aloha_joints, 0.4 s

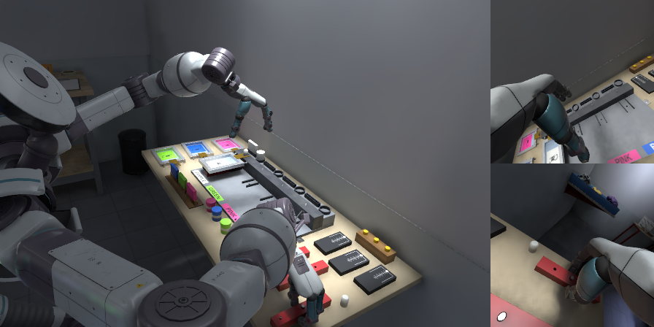R joints 146 69 -121 114 67 -103 133, 646 -499 884, 0 0 -100, -2 -100 0, 28, tips 22 33 153, 30 82 155, 6 81 155. L joints 134 28 -73 98 67 -97 65, 784 -3 1169, 0 0 -100, -100 0 0, 119, tips 22 14 152, 30 -130 154, 6 -130 154. Torso joints 336. Base. Camera 189 -933 1616, 47 75 -46, 86 -51 4
[2.340, 0.483, -1.271, 1.704, 1.176, -1.690, 1.136, 1.00, 0.022, 0.014, 0.152, 0.030, -0.130, 0.154, 0.006, -0.130, 0.154, 2.551, 1.200, -2.120, 1.983, 1.162, -1.803, 2.325, 0.24, 0.022, 0.033, 0.153, 0.030, 0.082, 0.155, 0.006, 0.081, 0.155, 0.336, 0.000, 0.000, 0.000]

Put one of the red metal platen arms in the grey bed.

[2.341, 0.501, -1.263, 1.709, 1.181, -1.691, 1.122, 1.00, 0.022, 0.014, 0.152, 0.030, -0.130, 0.154, 0.006, -0.130, 0.154, 2.560, 1.198, -2.109, 1.986, 1.172, -1.820, 2.322, 0.08, 0.025, 0.063, 0.143, 0.029, 0.060, 0.148, 0.006, 0.071, 0.150, 0.336, 0.000, 0.000, 0.000]
